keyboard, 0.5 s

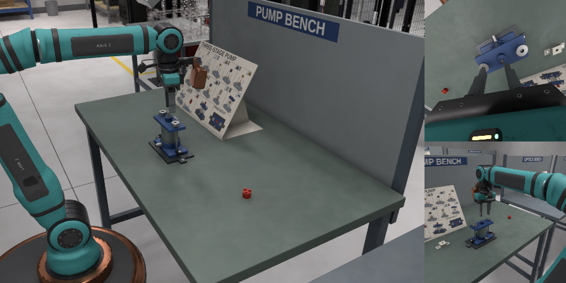R -138 519 1227, 0 100 0, -29 0 96, 40. Camera 694, 0 47 88, 100 0 0

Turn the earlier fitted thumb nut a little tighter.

> d12 f11 s22 q49
